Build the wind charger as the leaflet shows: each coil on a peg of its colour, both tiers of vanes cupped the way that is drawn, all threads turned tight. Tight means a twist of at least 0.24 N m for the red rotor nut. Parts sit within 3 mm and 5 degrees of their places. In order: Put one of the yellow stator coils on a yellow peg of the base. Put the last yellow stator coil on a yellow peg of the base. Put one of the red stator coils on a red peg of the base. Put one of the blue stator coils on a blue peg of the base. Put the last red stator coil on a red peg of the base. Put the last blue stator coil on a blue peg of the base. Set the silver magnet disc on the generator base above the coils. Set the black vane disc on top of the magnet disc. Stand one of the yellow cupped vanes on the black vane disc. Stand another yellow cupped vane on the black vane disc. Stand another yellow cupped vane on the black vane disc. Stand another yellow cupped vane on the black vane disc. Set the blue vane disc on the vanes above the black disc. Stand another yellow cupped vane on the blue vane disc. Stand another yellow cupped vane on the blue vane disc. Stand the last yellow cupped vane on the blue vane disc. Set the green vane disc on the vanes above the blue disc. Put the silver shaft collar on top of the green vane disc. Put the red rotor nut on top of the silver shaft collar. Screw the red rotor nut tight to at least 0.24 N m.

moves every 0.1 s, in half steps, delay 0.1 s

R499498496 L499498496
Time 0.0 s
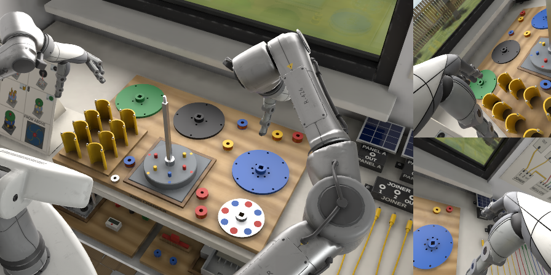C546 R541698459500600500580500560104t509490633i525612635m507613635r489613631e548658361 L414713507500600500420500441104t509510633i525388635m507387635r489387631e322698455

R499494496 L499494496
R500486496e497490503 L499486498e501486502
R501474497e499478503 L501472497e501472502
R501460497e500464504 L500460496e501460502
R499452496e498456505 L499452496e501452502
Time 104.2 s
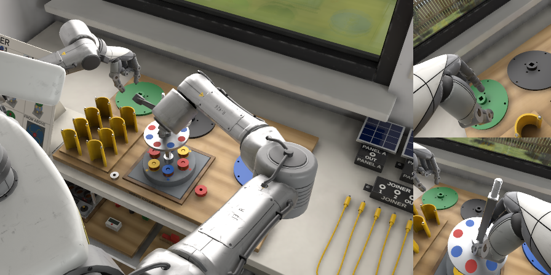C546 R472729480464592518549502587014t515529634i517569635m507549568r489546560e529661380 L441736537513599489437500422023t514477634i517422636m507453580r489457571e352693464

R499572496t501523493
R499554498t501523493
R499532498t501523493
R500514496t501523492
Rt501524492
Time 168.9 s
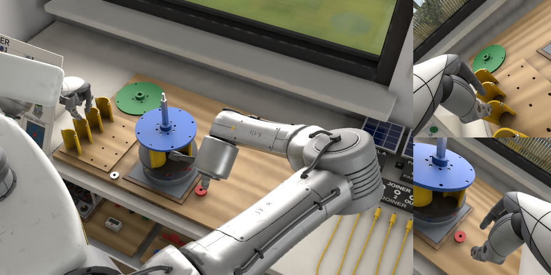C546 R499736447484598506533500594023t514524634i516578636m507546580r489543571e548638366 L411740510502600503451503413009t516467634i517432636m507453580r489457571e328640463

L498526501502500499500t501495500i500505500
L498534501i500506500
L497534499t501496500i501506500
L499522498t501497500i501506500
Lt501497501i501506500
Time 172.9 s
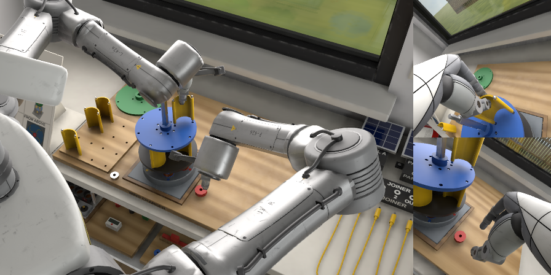C546 R499736447484598506533500594023t514524634i516578636m507546580r489543571e547637366 L482706488499600506524506403000t517459634i518445635m507451568r489453560e408650495

Lt500488496
Lt500488496
Lt500488496
L499498496t500488496
Lt500488496
Lt500488496
Lt500488496
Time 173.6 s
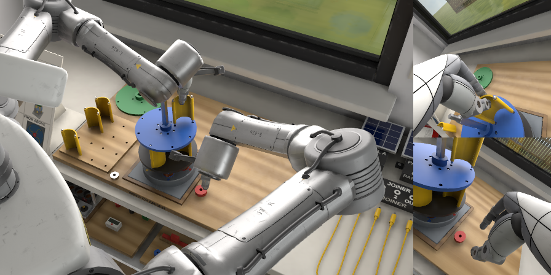C546 R500736447484598506533500594023t514524634i516578636m507546580r489543571e548638366 L482706487499600505524505403000t517459634i518445635m507451568r489453560e408650495

Lt500488496
Lt500488496
L499500498498502501500t500488496e504488500
L499502498t500488496e503482501
L499502498t500488496e503484501
L500502496499500498500t500488496e506488500
L499506496t500488496e506488500
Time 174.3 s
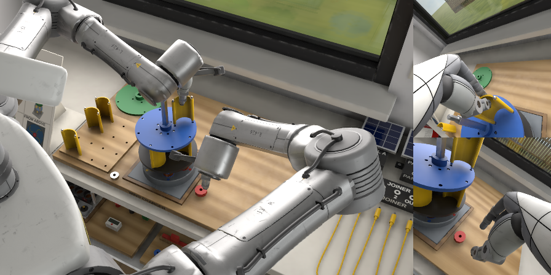C546 R500736447484598506533500594023t514524634i516578636m507546580r489543571e548637366 L482707487499600504523505403000t517459634i518445635m507451568r489453560e408647495

L499506496t500488496e504488500
L499508496t500488496e504490500
L499506498t500488496e506494500
Lt500488496
Lt500488496
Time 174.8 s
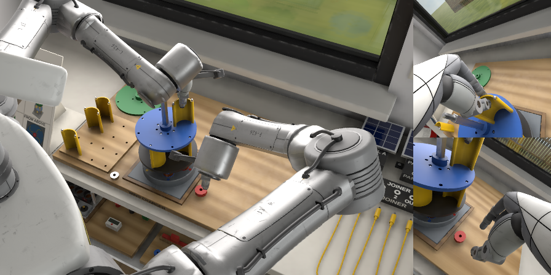C546 R500736447484598506533500594023t514524634i516578636m507546580r489543571e548637366 L482709488500600504523504403000t517459634i518445635m507451568r489453560e409644495

L499498496t500488496
Lt500488496
Lt500488496
Lt500488496
Lt500488496
Lt500488496
Lt500488496
Lt500488496
Lt500488496
Lt500491497i502509497
Lt500497499i501503499
Lt500501500i500499500
hold
L499498498t500501500i499499500
Lt500501500
Lt500503500i500497500
L499496496t499507500i499490500m500501503r500501503
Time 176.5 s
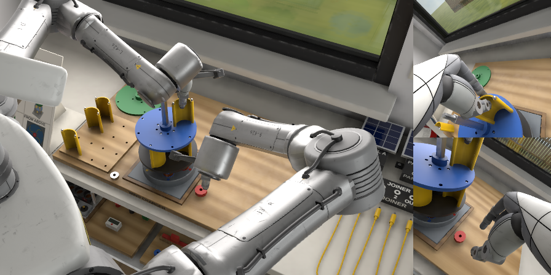C546 R500736447484598506533500594023t514524634i516578636m507546580r489543571e548637366 L482709488500600504523504403000t517461634i518443636m507451568r489453560e408644495

L499492496t499508500i499489500m500500505r500501506
L499476496t499506500m500501508r500501506e507474502
L499458498t500502500i499496500m500500505r500501506e503454501
L494450502t500499500m500499504r500502505e496454500
L487456511500502500500m500500502r500502504e479464501
